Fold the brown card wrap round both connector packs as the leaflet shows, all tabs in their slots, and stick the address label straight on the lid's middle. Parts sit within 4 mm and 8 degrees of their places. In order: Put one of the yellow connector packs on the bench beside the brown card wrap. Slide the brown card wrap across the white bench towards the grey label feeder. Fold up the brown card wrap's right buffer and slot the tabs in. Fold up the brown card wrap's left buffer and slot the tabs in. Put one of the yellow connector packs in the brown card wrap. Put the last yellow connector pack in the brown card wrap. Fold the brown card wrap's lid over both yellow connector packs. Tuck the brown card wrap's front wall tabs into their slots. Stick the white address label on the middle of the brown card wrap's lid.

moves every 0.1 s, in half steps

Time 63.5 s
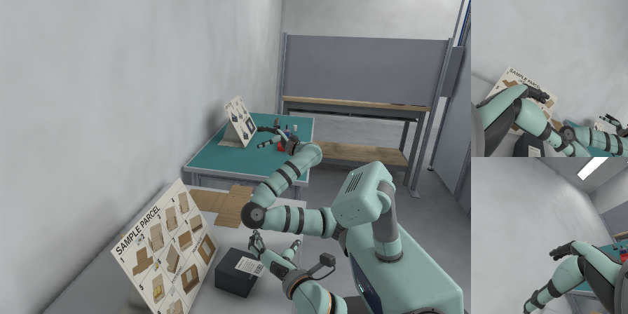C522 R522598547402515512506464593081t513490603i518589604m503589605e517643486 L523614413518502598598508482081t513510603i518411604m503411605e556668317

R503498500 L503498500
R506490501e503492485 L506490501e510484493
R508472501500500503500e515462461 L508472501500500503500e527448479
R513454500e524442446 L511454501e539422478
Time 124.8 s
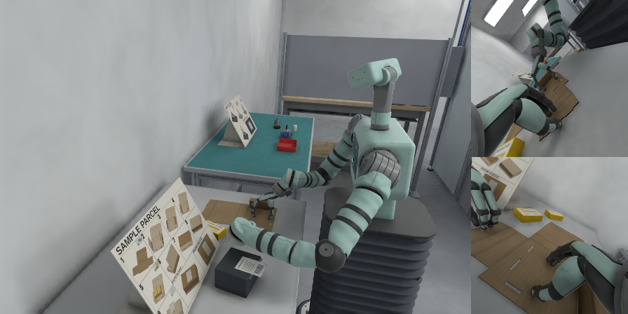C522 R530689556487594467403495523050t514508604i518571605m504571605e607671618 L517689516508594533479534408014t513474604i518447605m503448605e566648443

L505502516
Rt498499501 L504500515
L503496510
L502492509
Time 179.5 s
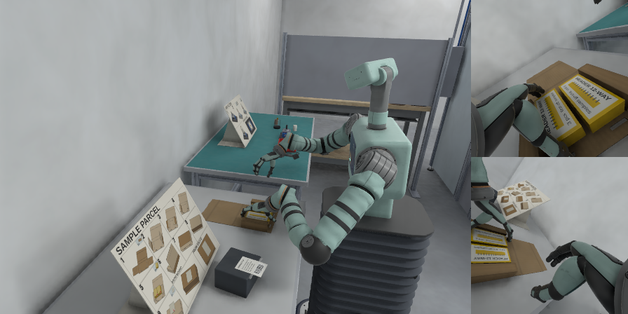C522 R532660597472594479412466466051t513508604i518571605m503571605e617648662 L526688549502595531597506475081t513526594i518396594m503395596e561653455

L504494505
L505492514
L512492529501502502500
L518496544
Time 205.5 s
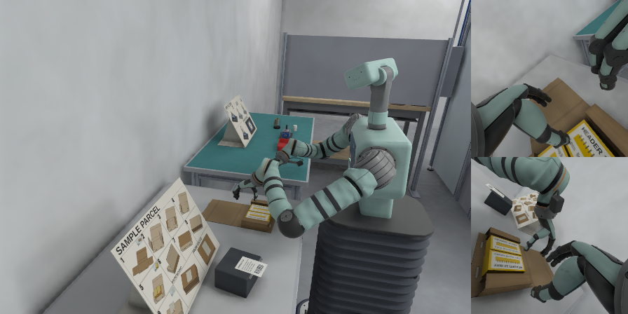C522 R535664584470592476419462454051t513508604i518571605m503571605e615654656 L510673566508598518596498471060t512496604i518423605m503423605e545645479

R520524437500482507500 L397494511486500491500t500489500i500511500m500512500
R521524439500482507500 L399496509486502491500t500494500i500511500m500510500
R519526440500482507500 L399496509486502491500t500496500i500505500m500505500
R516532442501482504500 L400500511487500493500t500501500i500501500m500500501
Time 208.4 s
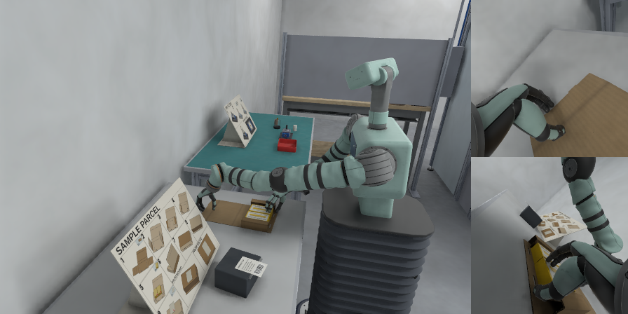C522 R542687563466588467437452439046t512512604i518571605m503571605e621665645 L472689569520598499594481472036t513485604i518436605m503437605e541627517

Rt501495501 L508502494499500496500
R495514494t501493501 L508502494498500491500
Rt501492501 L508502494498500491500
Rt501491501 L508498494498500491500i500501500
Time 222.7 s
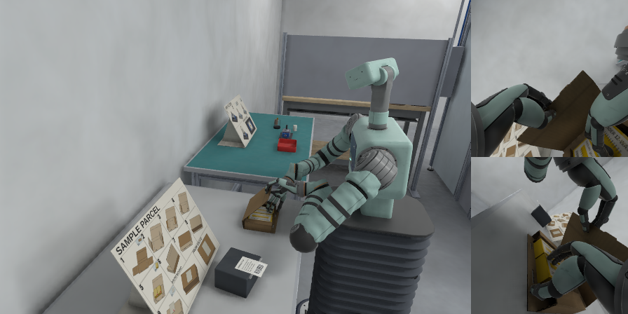C522 R544687564470592476442463428054t515510605i518576605m502577605e615660649 L536660552431570517568571483000t514457600i518448604m503448604e555655472

R502516503504498499500t496490499m501494500 L502488499498498491500
Rt496489499m501493500 L509496498500498500500t503477485i500521490m500511495
Rt495488499 L516504495502498509500i502523489
Rt495487499 L518506494501500512500
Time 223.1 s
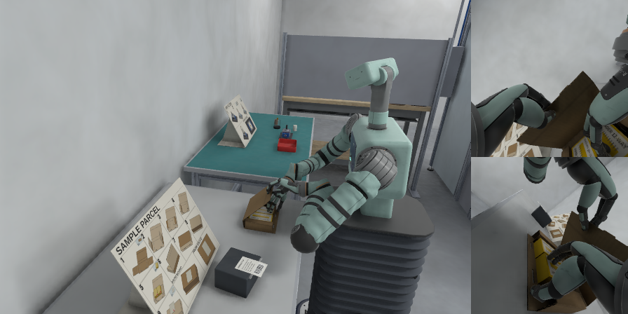C522 R544687564470592476442462428056t514508604i518577605m503577604e615660649 L538660552429569517567573484000t513457601i516449604m502448604e556656472

Rt495486499i500498500m501492501 L515504493502500509500
Li499520490m501509495
Rt495486498i500498500 Li499519491m501509496
Rt495485498 L498496501
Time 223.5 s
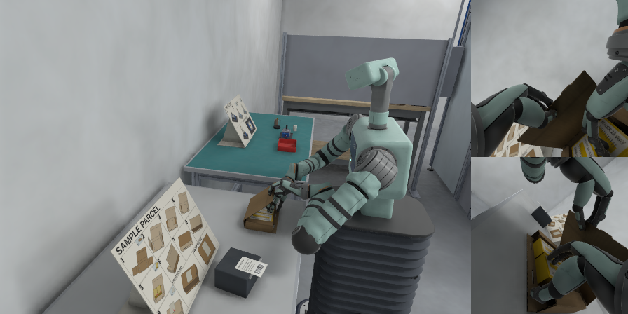C522 R544686564470592476442462428057t513506605i518576605m503576605e615660649 L539661551427567517565575485000t514457601i520449605m502449604e557657472

Rm501492501 L497496502t502476484i497517492
Rt496485497 Li499520491
hold
Rt496485497 Li497518491
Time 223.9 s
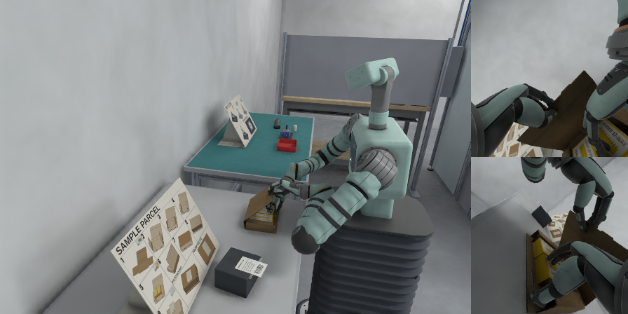C522 R544686564470592476442463428059t512504604i518575605m504575605e614659649 L539661551428567517565575485000t515457601i522449605m502449604e557656472

Rt496486498m500493501 Li496516493
R502516506t497488498 Li497518492
R501508504t497489498 L503498500498494501500i501522489
R502498506499500498500t499495499i500496500m500493500 L503500500500490500500i498520490
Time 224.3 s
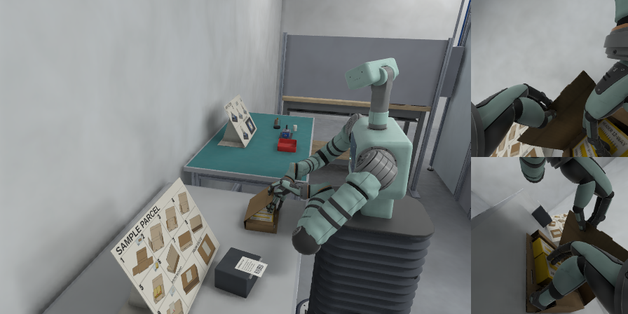C522 R544686564470593476442463427064t511499603i518575605m504575606e614659649 L539661552427566515565575486000t514457601i519449605m502448604e557658473

R511486517486500501500t501503501m499494500 L503500500
R519476528474500502500t502507501m499497499
R524474542481500502500t502507501 Li497518491
R526478553t501505500i500499500m500501500
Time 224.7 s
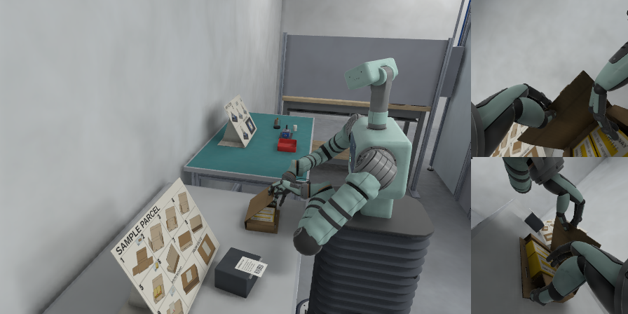C522 R548682572470589465442454433054t512504604i518571605m503570605e620655657 L539661552427567514565575487000t513457601i515449604m502448604e559659474

R521480564i500498500m501500500 Li499520490
R515482566500496500500t501507500i500494500m500498500 L500500497i503524488
R499482551500484497500t500502500i499500500m501500500 L505504496
R482480536502472496500i500501500m500501500e417360546 L510510497503502500500i500521490
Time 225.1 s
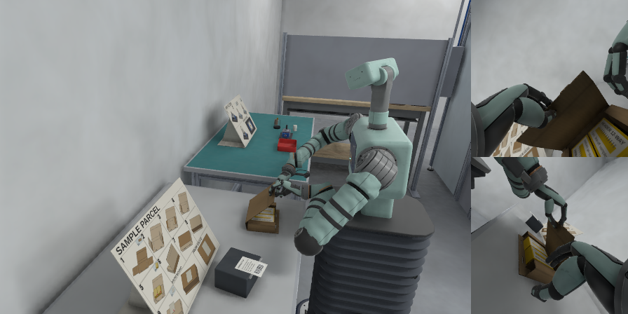C522 R549678584473589463448454428048t513509604i518568605m504570605e620637670 L540662551427566514565575487000t514457601i519449605m502449604e559659473

R467482533505476496500i500503500m500501500e420380524 L509512496505504504500i498519491
R459484529506484498500e450440503 L509514496505506504500
R462484516504484499500 L511514494504506502500i501522489
R464484510503484498500 L515514493504504502500e496494491
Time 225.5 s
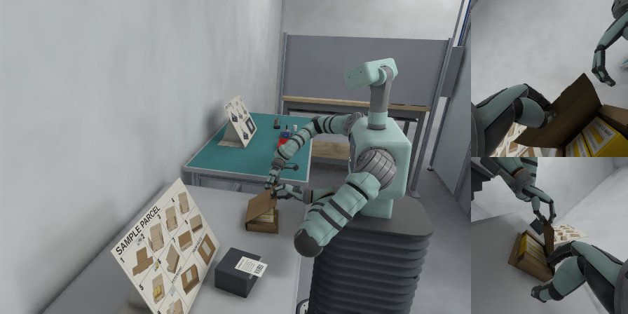C522 R541675590480590462458457420050t513508604i518570605m504571605e609622672 L542665551426564520563577487000t513457601i516448604m502449604e559659471

R443490498502488499500 L515518493507506502500
R419498479 L518524494508508504500i499520490
R424508450 L517526492508508504500
R444516427 L515524493508508504500t502476484i498518492
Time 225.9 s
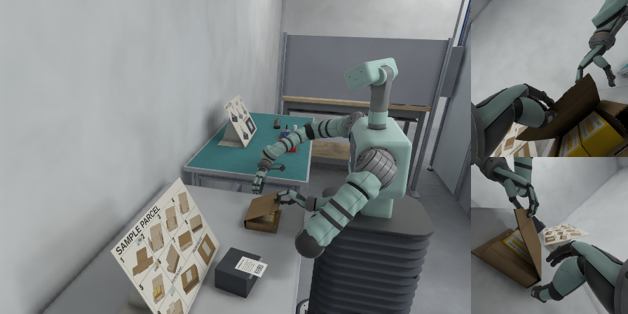C522 R526676583482590461461457418050t512508604i518570605m504571605e598628664 L546670550425560527559580489000t514458601i521450604m502448604e559658469

R467526437e447514457 L514518495507508502500t502475483i496516493m501510495
R487528460 L512512496504506502500
R498518481 L507506500503504500500
L503500500i497518492
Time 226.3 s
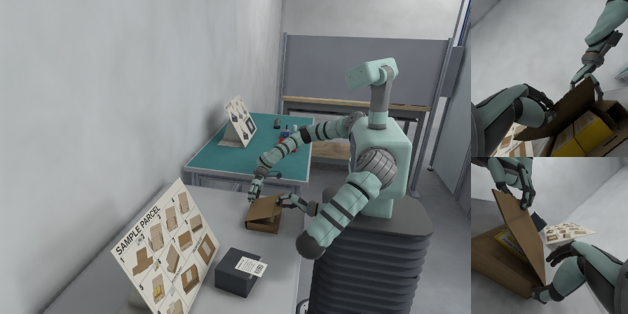C522 R522681575482591462461458418052t511506604i518570605m504571605e591631657 L547673550425557532557581489000t513458601i518449604m502448604e560658468

R502500496500500500500t502502501
Li500520491m502510496
R502498499t502500501i500502500m500502500 Li503522489
R504498502496506495500t502494500i500508500m500508500
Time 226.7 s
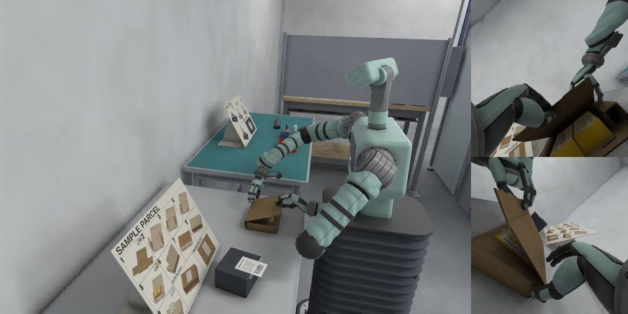C522 R522681575482591462460458419053t513506605i518571605m504571605e590632657 L547673550425558532557581489000t512458601i515449604m503448604e560658467

R506496508491512489500t502486499i500513500m500513500
R510494513486518485500t501482498i500515499m500517500 Li500520491m501511496
R512492519484524482500t499487498i500511499 Li499518492
R513492520481526479500t499494499i500506499
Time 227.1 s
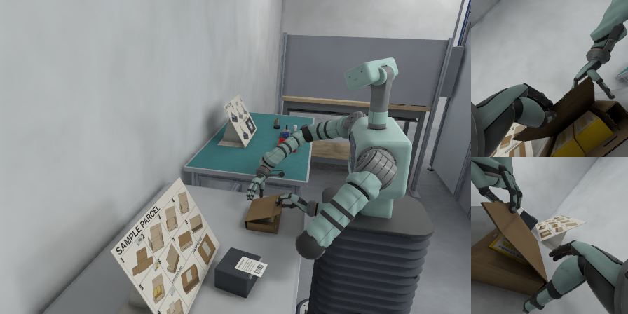C522 R524680578487588455443456431081t513490603i518588604m503589605e594631660 L547673550425558532558581489000t513458601i519449604m504448604e560658467

R513492520481526479500
R513494517481524479500 Li496516493m500511494
R514494515481524479500 Lt503474482i495514494m500512494
R514496512481526479500
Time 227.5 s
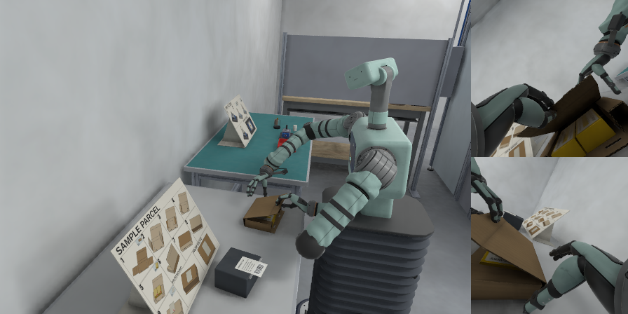C522 R527680582491583446426458447081t513489603i518589604m503590605e598628664 L547673550425558532558581489000t514458601i520450604m504447604e560658467

R513496510481526479500 Li497517492
R514498509481526479500
R515500506481524479500
R515500503483524481500 Lt504474482i495515493
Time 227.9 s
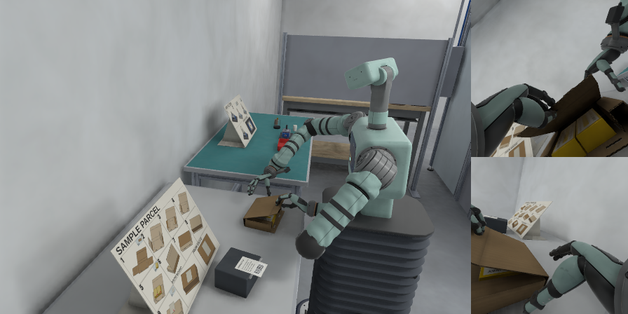C522 R530680584493575435410467472081t513489603i518589604m503590605e600624667 L547673550425558532558581489000t514458601i523450604m504448604e560658467

R516500501483526481500
R516502501481526479500
R516504501481524479500e508502504 Li497517493
R516502498481524479500
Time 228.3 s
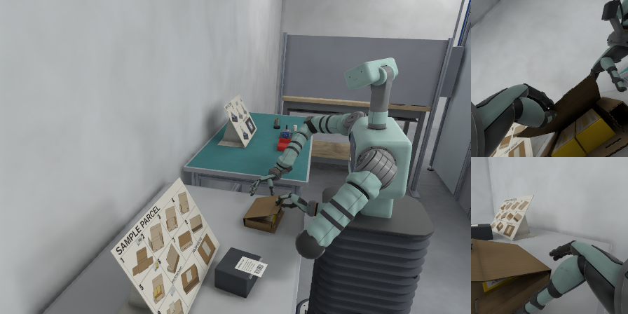C522 R533680584491568427403477491081t513489603i518589604m503590605e600621668 L547673550425558532557581489000t514458601i519449604m504447604e560658467

R518504497481526479500
R516504498481526479500
R516504498483524481500
R513502497485520484500
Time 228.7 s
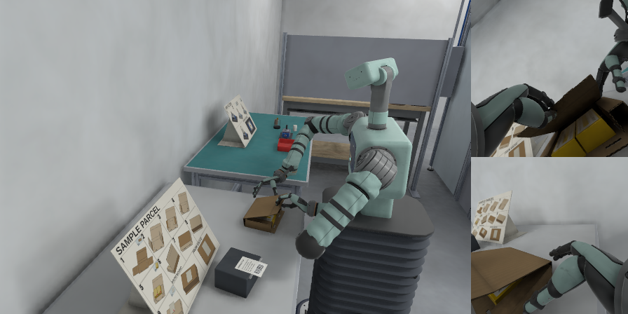C522 R536681584485558420401496515081t513489603i518589604m503590605e601622668 L547673550425558532557581489000t514458601i521450604m504448604e560658467

R510500497490514487500 Lt505474481i496517492
hold
R503498498
R502498499500500500500 Lt506474482i499519492
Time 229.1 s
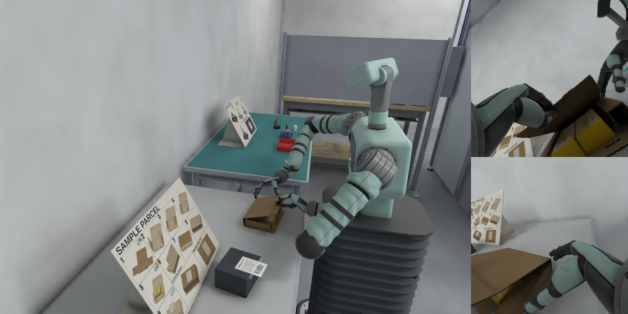C522 R537682584484556419402500519081t513489603i518589604m503590605e601622668 L547673550425558532557581489000t513458601i517449604m504447604e560658467

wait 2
Rt500498499i500503498m500501499
Rt500492496i500510495m500507497
Rt499485492i500514492m500514492
Rt498483489i500520486m500514491
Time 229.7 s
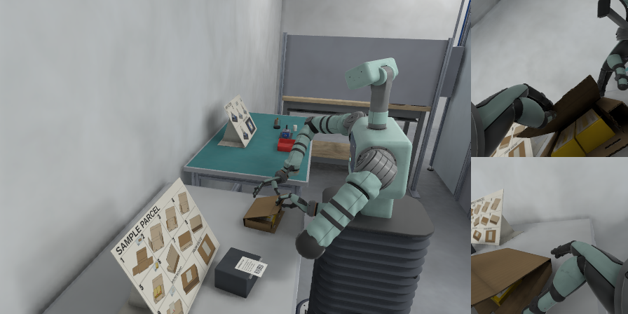C522 R537682584484556419402500519081t513482600i518594602m503596602e601622668 L547673550425558532557581489000t513458601i517449605m504448604e560658467

Rt499487490m500514490
Rt501493493m500510492
Rt501497496
hold
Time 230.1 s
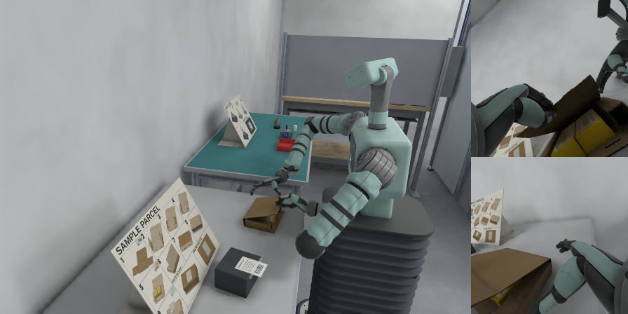C522 R537682584484556419402500519081t513470590i518610590m503610591e601622668 L547673550425558532557581489000t513458601i517449605m504448604e560658467

R502498496 Lt507473481
R505502494496504501500t500499499
R508508491490510503500
R511514489484514505500
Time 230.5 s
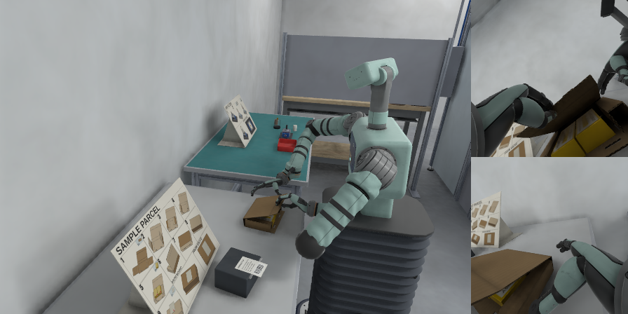C522 R538683583480551417403500524081t513469589i518610590m503611591e603626668 L547673550425558532557581489000t514458601i517449605m504448604e560658467

R513516485480518507500
R512514486482516506500
R510510490488512504500
R506504495494506502500
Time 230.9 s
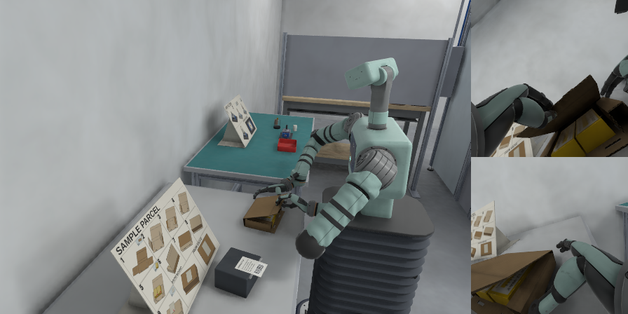C522 R540686580469541414406500534081t513469589i518610590m503611591e610638666 L547673550425558532557581489000t514458601i517449605m504448604e559658467

R503500498
hold
hold
R498502491
R495504484
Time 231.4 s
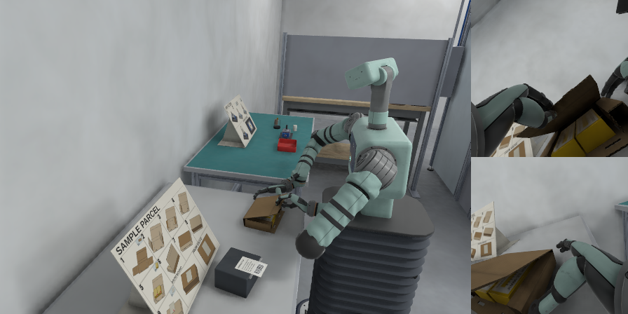C522 R539687580469541414406500534081t513469589i518610590m503611591e611639665 L547673550425558532557581489000t514458601i517449605m504448604e559658467

R497504482
R496504485
R498502491500502500500
hold
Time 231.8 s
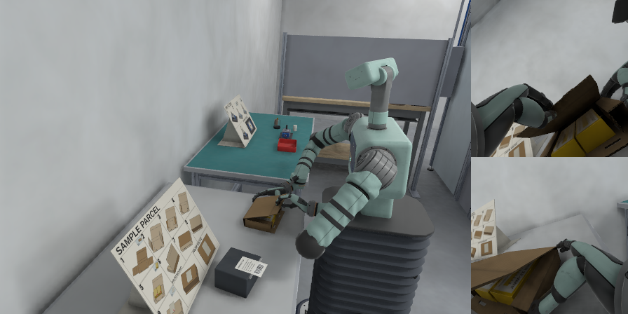C522 R538688577469541414406500534081t513468589i518610590m503611591e609641663 L547673550425558532557581489000t514458601i517449605m504448604e560658467

hold
Rt500503503i500497503m500497503
Rt500505504i500494504m500494504
Rt500505504i500494504m500494504
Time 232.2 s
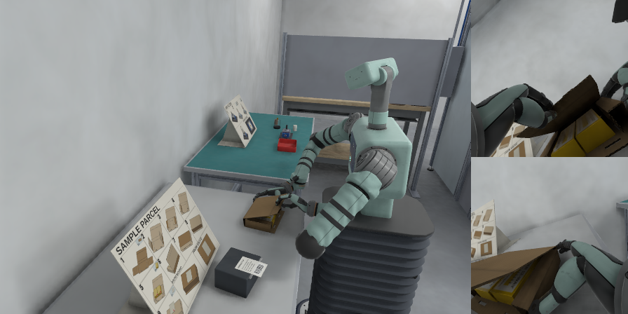C522 R538688577469541414406500534081t513469590i518608592m503609593e609641663 L547673550425558532557581489000t514458601i517449605m504448604e560658467

Rt500504504i500494504m500494504
Rt500499500i500501500m500495504
Rt500502501i500498501m500499500
hold
Rt500505503i500495503m500500499
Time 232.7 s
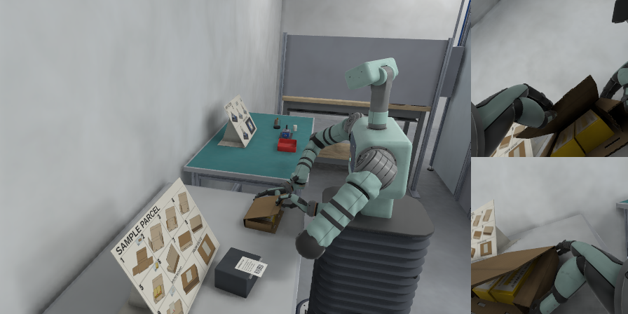C522 R538688577469541414406500534081t512472592i518606593m503603596e609641663 L547673550425558532557581489000t514458601i517449605m504448604e560658467

R502496499m500499501 L503498498
hold
L503498498t507473480m500511495
L503498498
Ri500495503 L503498498
L503498498
Rm500499500
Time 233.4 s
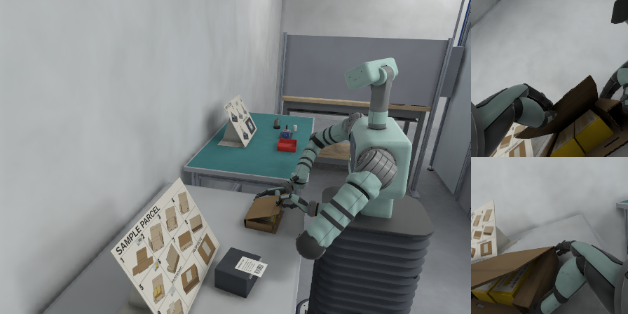C522 R538688577469541414406500534081t512473593i518604595m503601597e609641663 L548673550425558532557581489000t514458601i517449605m503448604e560658467

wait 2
Rt500501501i500498501
Rt501500500i500501500m500501500
Rt500499499i500501499m500502499
Rt500498498i500502498m500503498
Rt501498499i500502498m500503498
Rt501498498i500503497m500503497
Rt500499498i500502498m500502498
hold
R500498497500494500500i500502499m500503498
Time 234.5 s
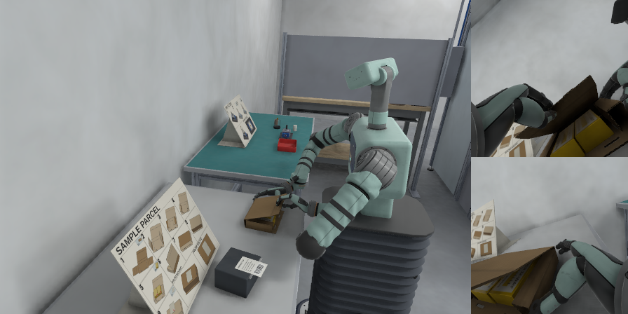C522 R538688577469541414406500534081t512470589i518608591m503606593e609641663 L548673550425558532557581489000t514458601i517449605m503448604e560658467

R496498491500486500500t500500501m500503498
R496498491500486500500
R498496494m500502499
Rt501500500
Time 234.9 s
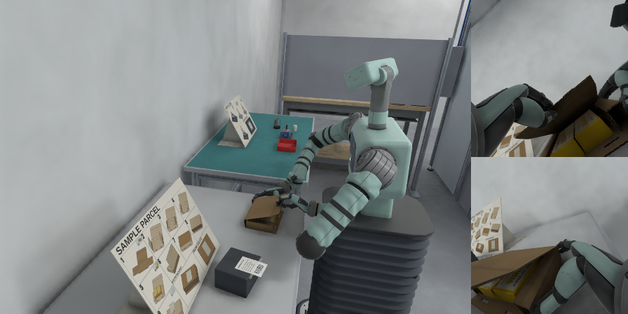C522 R538688575476541412404500527081t512470590i518610590m503609592e607641663 L548673550425558532557581489000t514458601i517449605m503448604e560658467

hold
Rt501500500i500493505m500495504
R502498499i500488508m500489508
Rt501505503i500496502m500499500
Rt501505504i500499500
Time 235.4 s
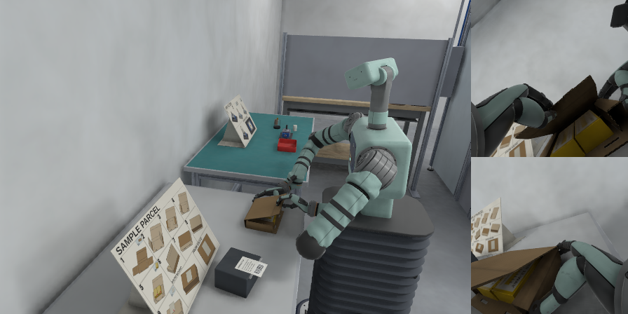C522 R538688576476541412404500527081t512470590i518605594m503603597e608640663 L548673550425558532557581489000t514458601i517449605m503448604e560658467

Rt500506504i500499500m500503497
Rt500506505i500497502
Rm500499501
Ri500496503
R502496499t501504503
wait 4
R502496499
hold
hold
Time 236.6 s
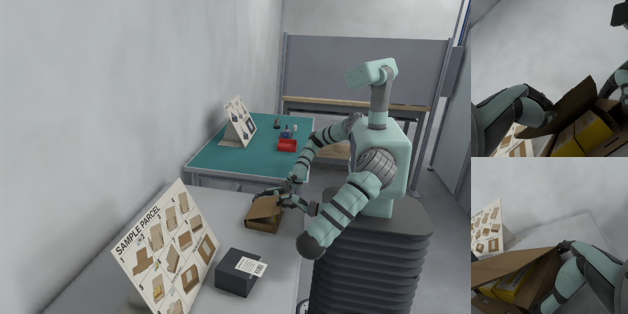C522 R538688576476541412404500527081t512473593i518606593m503606594e608640663 L548673550425558532557581489000t514458601i517449605m503448604e560658467

Rt501502501i500497502
Rt500501500i500499500
Rt500499500i500501500m500501500 Lt508472479
Rt500499499i500501499m500502499
Rt501498498i500502498m500503498
Rt501498498m500501498
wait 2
R502498499501500502500
R500500500501500504500
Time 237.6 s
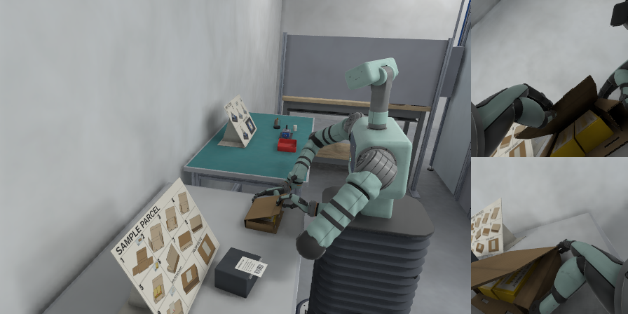C522 R538688576475541412404499527081t512470590i517609591m503607592e608640663 L548673550425558532557581489000t514458601i517449605m503448604e560658467

R500500500502500506500
R502498499502500506500
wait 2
Rt501502502i501497502m500500502
Rt501505504i501495504m500498504
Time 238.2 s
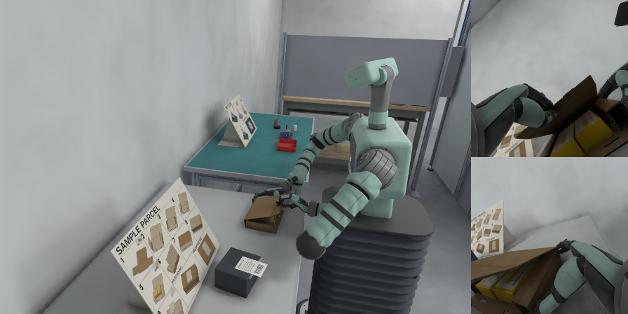C522 R538688576474541412404496527081t512470590i517609591m503607592e609642663 L548673550425558532557581489000t514458601i517449605m503448604e560658467

Rm500497504
Rt500499499i500501499m500495504
Rm500494504
Rt500504502i500496502m500498500 Lt507472479m500510496
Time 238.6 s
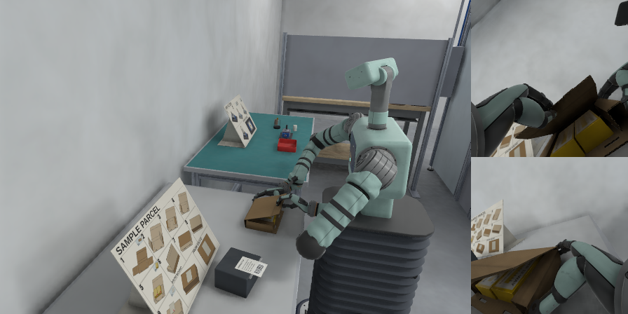C522 R538688576474541412404496527081t512471591i518608591m503603597e609642663 L548673550425558532557581489000t514458601i517449605m503448604e560658467

hold
Ri500495504m500500499
R500498497
Rt500503502 L502498499
R502498496
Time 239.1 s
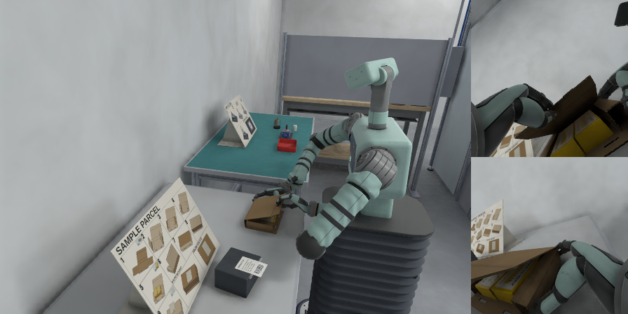C522 R538688576474541412404496527081t513473593i518607593m503602597e609642663 L548673550425558532557581489000t514458601i517449605m502447604e560658467

hold
Ri500495503
Rm500499501
R501498494
hold
hold
R501500494
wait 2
Rt500502501i500497502
Rt500501501i500499501
Rt500499500i500501500m500501500
Rt500499499i500501499m500502499
Rt500498498i500501498m500503498
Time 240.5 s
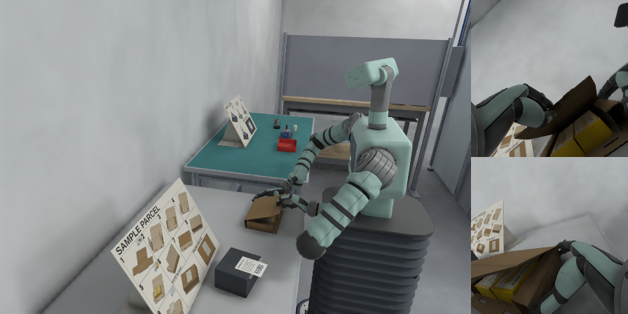C522 R538688575474541412404496527081t512472592i518609592m503603597e609642662 L548673550425558532557581489000t514458601i517449605m502447604e560658467

Rt500498497i500502498m500503497
Ri500502498
hold
R501496502t501500499
R504490509
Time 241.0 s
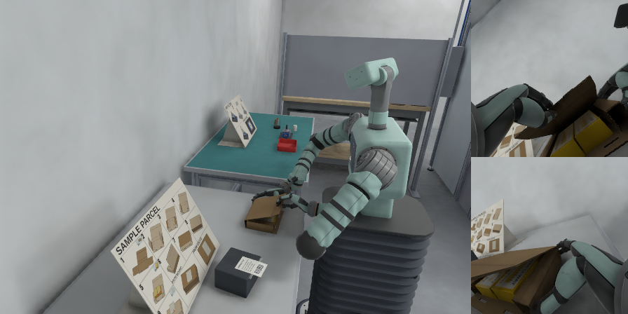C522 R538688575474541412404496527081t512470589i518610590m503606594e609642662 L548673550425558532557581489000t514458601i517449605m502447604e560658467

R507482520t501500500i500499500
R511474531t500500502i500499501m500503498
R513470540t500500501
R514472537m500503498
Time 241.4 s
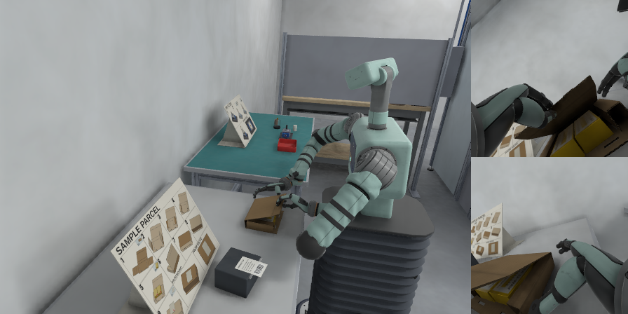C522 R540684582474541413404496527081t513470590i518610590m503608593e613637667 L548673550425558532557581489000t514458601i517449605m502447604e560658467

R512476529
R507484515
hold
hold
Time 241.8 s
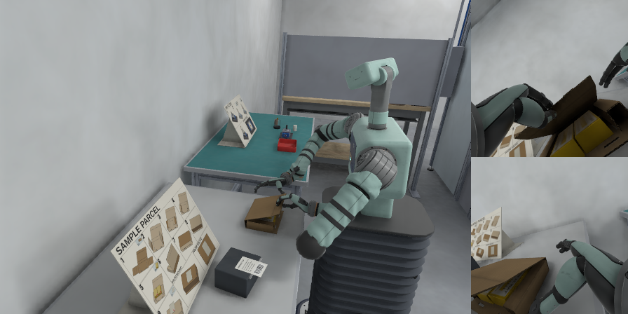C522 R541681586474541412404496527081t513470590i518610590m503609592e616633670 L548673550425558532557581489000t514458601i517449605m502447604e560658467

hold
Ri500499501
Rt500504504i500494505m500498502
Rt501510509i500488510m500491507
Rt500516512i500481513m500485511
Rt502516510i500488508m500483511
